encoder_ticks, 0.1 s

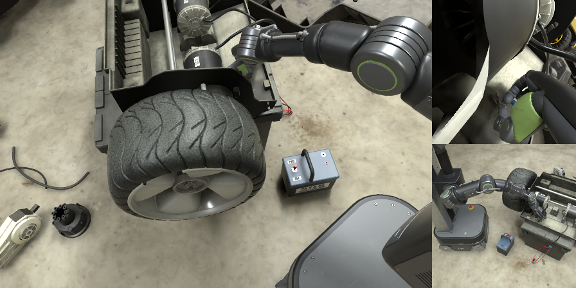R joints 112 -12 0 55 -32 -37 57, 655 -109 369, -11 -7 -99, 90 -42 -8, 3, tips 18 36 97, 22 60 96, 7 50 63, -12 47 57, -25 45 52. Torso joints 268. Camera 172 295 1119, 42 -23 -88, -63 -77 -10
3327,1915,2047,2679,1683,1630,2697,3,18,36,97,22,60,96,7,50,63,-12,47,57,-25,45,52,268

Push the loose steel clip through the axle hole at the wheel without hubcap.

3331,1916,2048,2680,1684,1628,2695,0,19,40,95,22,56,94,7,50,63,-12,47,56,-25,45,53,268
